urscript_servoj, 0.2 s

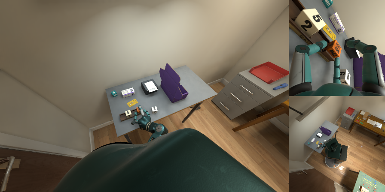R joints 77 -9 113 61 -100 -4, 354 -264 856, 89 -38 -26, -23 -85 47, 62, tips 0 -39 153, 34 19 152, -35 20 152. Torso joints 632. Base. Head -44 54. Camera 83 -51 1518, 42 -41 -81, -69 -72 0
servoj([1.3476, -0.1636, 1.9651, 1.0640, -1.7528, -0.0614])
rq_move(148)
set_thumb([0.000, -0.039, 0.153])
set_index([0.034, 0.019, 0.152])
set_middle([-0.035, 0.020, 0.152])
set_torso([0.632])
set_base([0.000, 0.000, 0.0000])
set_head([-0.7653, 0.9415])

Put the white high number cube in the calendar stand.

servoj([1.3477, -0.1620, 1.9821, 1.0671, -1.7617, -0.0452])
set_thumb([0.000, -0.040, 0.152])
set_middle([-0.034, 0.020, 0.152])
set_base([0.000, 0.000, 0.0002])
